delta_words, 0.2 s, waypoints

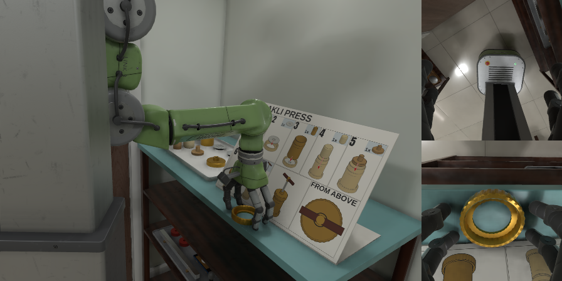R 114 394 669, 4 100 8, -58 -4 81, 86, tips 19 -52 146, 18 50 147, -18 49 146, -18 -48 146. L -381 124 911, 0 100 0, 100 0 5, 126, tips 18 74 147, 18 -74 147, -18 -74 147, -18 74 147. Base. Camera 411, 2 29 96, 100 -5 0

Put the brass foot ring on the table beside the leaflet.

R up 1 tipaway 0 open 1t500499500i500500500m500500500r500499500 L right 1 B500500500
